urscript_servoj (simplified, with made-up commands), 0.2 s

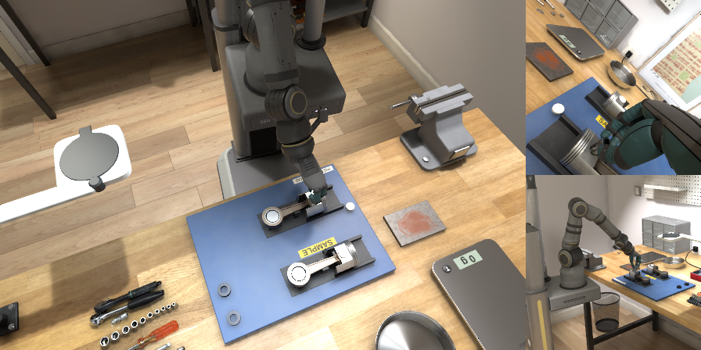R joints 61 8 54 134 50 9 -64, 446 2 100, 0 6 -100, 99 15 1, 5, tips 13 29 104, 20 48 106, 5 45 105. Torso joints 517. Base. Camera 764 -169 766, -50 10 -86, 23 97 -3
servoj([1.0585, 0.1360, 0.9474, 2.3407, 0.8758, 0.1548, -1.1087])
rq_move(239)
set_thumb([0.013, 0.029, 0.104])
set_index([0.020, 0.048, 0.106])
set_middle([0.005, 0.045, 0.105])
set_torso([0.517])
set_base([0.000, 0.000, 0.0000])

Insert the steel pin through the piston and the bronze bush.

servoj([1.1880, 0.2088, 1.0740, 2.3560, 0.9908, 0.1020, -1.2640])
rq_move(255)
set_thumb([0.015, 0.041, 0.100])
set_index([0.018, 0.037, 0.102])
set_middle([0.005, 0.041, 0.103])
set_base([0.000, 0.000, -0.0001])
